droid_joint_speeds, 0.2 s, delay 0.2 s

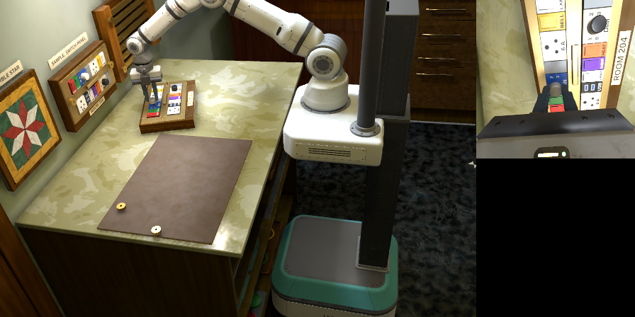R joints 3 54 73 0 53 -112, 724 -41 88, 0 -1 -100, -95 -32 0, 24. Torso joints 580. Base. Camera -88 1347 940, 27 -75 -60, -96 -26 -9

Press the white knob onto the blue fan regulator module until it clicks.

[0.00, 0.11, -0.04, 0.01, -0.05, -0.02, 0.99, 0.000, 0.000, 0.000, 0.00]
